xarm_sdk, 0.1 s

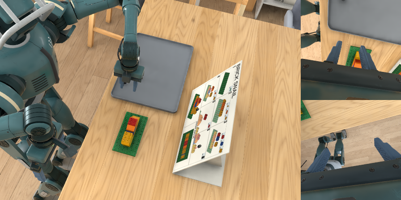R 325 -354 325, 0 0 -100, 0 -100 0, 110. L 403 125 113, 1 -1 -100, 100 2 1, 44. Base. Camera 645 -718 1241, -10 58 -81, 96 28 8
right.set_servo_cartesian([325.0, -354.3, 325.4, -179.9, 0.0, 0.0])
right.set_gripper_position(850)
left.set_servo_cartesian([403.0, 125.4, 112.8, 179.5, 0.6, 91.1])
left.set_gripper_position(338)
base.move(0.0, 0.0, 0.0)

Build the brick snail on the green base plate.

right.set_servo_cartesian([325.0, -354.1, 325.6, -180.0, 0.0, 0.0])
left.set_servo_cartesian([380.2, 175.6, 104.8, 179.9, 0.4, 91.0])
base.move(-0.2, 0.1, 0.0)
